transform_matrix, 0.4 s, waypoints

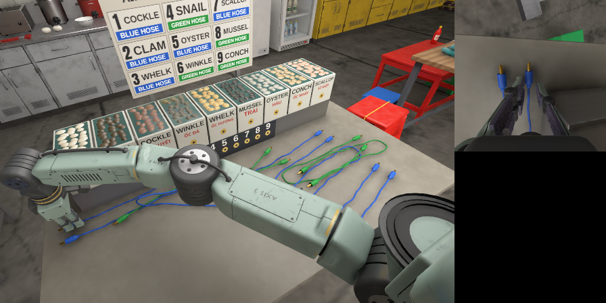R 780 508 30, 20 7 -98, 98 1 21, 22. Base. Camera 213 266 608, 68 -31 -67, -47 -88 -6
matrix: -0.021 0.979 0.205 0.780 0.997 0.007 0.071 0.508 0.068 0.206 -0.976 0.030; gripper: 0.022
base: 0.000 0.000 0.000

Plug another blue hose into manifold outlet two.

matrix: -0.022 0.978 0.205 0.779 0.997 0.007 0.073 0.508 0.069 0.206 -0.976 0.021
